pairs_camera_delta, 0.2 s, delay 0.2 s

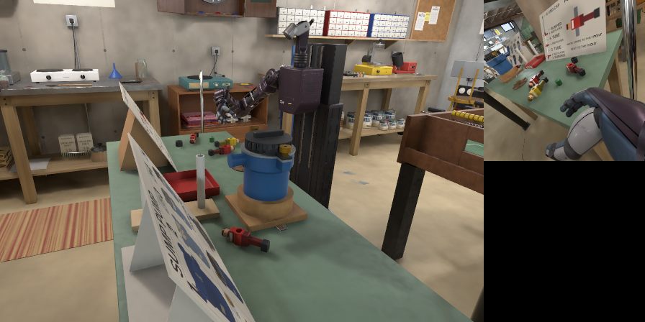R -62 -211 1561, 66 65 -38, -73 44 -53, 52, tips 12 7 105, 20 72 105, 5 72 106, -8 34 55, -18 32 50. Base. Camera 1245, 3 -93 -37

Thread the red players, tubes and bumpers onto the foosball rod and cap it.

position x=+8 y=+14 z=-77 rotation rx=+6.5 ry=+0.2 rz=-3.4 thumb thumb_x=+0 thumb_y=-1 thumb_z=+0 index index_x=+0 index_y=+0 index_z=+0 middle middle_x=+0 middle_y=+1 middle_z=+0 ring ring_x=+0 ring_y=+0 ring_z=+0 little little_x=+1 little_y=+0 little_z=+0 | base forward=+0 left=+0 turn_left=+0.0
